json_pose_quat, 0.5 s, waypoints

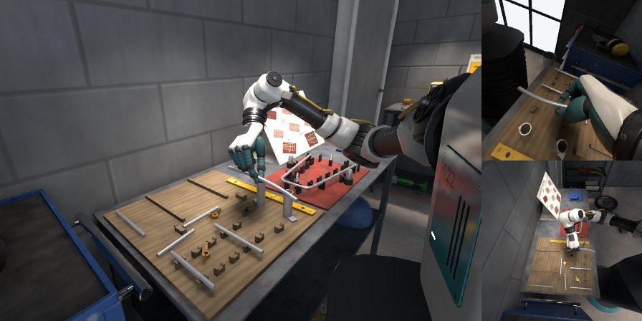R 367 -300 137, -34 17 -93, 30 95 6, 0, tips 15 37 124, 17 56 126, 7 45 63, -10 43 56, -22 42 51. Base. Camera 181 227 393, 38 -86 -36, -92 -39 -2
{"arm": {"position": [0.367, -0.300, 0.137], "rotation": [0.182, -0.141, -0.971, -0.059], "gripper": 0.000, "thumb": [0.015, 0.037, 0.124], "index": [0.017, 0.056, 0.126], "middle": [0.007, 0.045, 0.063], "ring": [-0.010, 0.043, 0.056], "little": [-0.022, 0.042, 0.051]}, "base": [0.000, 0.000, 0.000]}

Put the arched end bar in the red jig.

{"arm": {"position": [0.367, -0.300, 0.138], "rotation": [0.183, -0.141, -0.971, -0.063], "thumb": [0.018, 0.049, 0.121], "index": [0.018, 0.044, 0.121], "ring": [-0.010, 0.043, 0.055], "little": [-0.021, 0.042, 0.051]}, "base": [-0.014, -0.024, 0.010]}
